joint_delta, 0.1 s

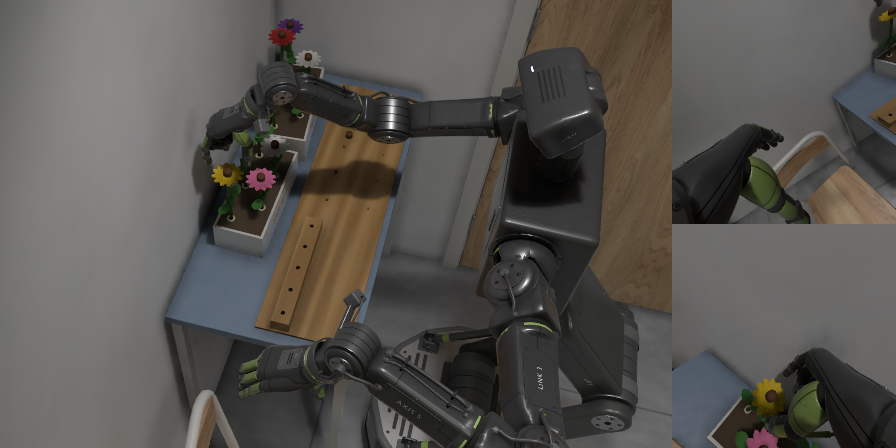R joints 69 0 -30 67 25 -91 23, 645 -23 1026, -3 10 -99, 98 17 -1, 41, tips 15 8 124, 15 86 126, 6 43 74, -10 41 66, -21 39 59. L joints 54 104 -38 116 93 -66 19, 382 448 1071, 0 0 -100, -100 0 0, 96, tips 15 12 123, 21 -106 124, 4 -106 125, -13 -107 122, -28 -104 102. Torso joints 396. Base. Camera 221 992 2254, 11 -60 -80, -97 -25 5

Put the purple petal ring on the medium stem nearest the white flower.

R529557474543563466524508t500495500i500505500m500500500r500499500l500500500 L500499503500500497501500 T499 B500500500
